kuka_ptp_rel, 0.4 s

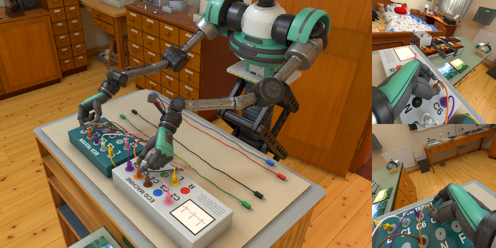R joints 48 18 -18 60 26 -41 61, 753 -223 923, 46 58 -67, 78 -62 0, 9, tips 15 30 125, 15 65 125, 7 44 73, -10 40 65, -21 39 59. L joints 62 2 -48 48 -11 -62 128, 765 89 937, 68 -30 -67, -40 -92 1, 9, tips 15 -29 124, 15 -64 126, 7 -44 74, -10 -40 66, -22 -39 60. Torso joints 285. Camera 1236 736 1613, -60 -58 -55, -70 71 2

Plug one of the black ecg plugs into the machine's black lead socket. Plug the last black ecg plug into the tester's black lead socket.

R: PTP_REL {A1 -1.23, A2 2.01, A3 1.00, A4 4.22, A5 1.10, A6 -2.90, A7 -0.02}
R: GRIP(9.1)
R: SET_thumb({thumb_x 0.0, thumb_y 1.0, thumb_z 0.0})
R: SET_index({index_x 0.4, index_y -3.9, index_z 1.0})
L: PTP_REL {A1 0.15, A2 -0.14, A3 0.04, A4 -0.65, A5 0.07, A6 0.42, A7 0.01}
L: GRIP(9.4)
